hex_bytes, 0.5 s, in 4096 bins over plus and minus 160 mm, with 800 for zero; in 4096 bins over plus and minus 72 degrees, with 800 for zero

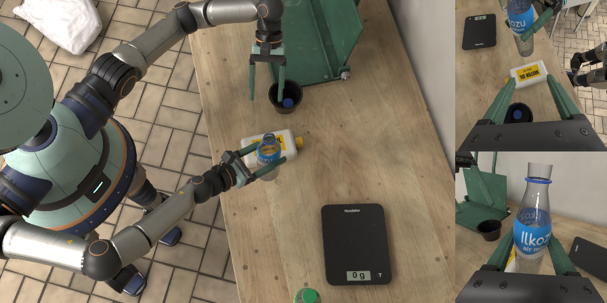R 20 1324 565, 81 27 53, 55 0 -84, 54. L 4 1306 716, -7 77 -64, -100 -4 7, 62. Camera 2407, -7 92 39, 100 7 0

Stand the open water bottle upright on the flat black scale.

8008007FF80080080063ADFE75F8187E2A9086A390
